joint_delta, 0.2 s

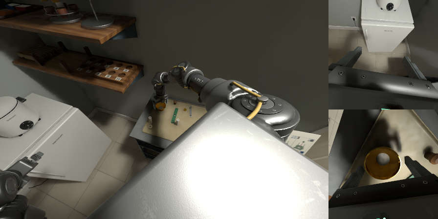R joints 70 29 -117 44 -51 12 -57, 583 -417 56, 0 0 -100, -16 -99 0, 110. L joints 12 1 11 135 -27 -102 29, 512 324 337, 69 21 -69, 29 -96 0, 110. Torso joints 945. Base. Head -41 54. Camera 106 -48 811, 45 -38 -81, -65 -76 0

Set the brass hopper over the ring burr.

R499498499496500502499470 L500500500499500500500500 B500500500
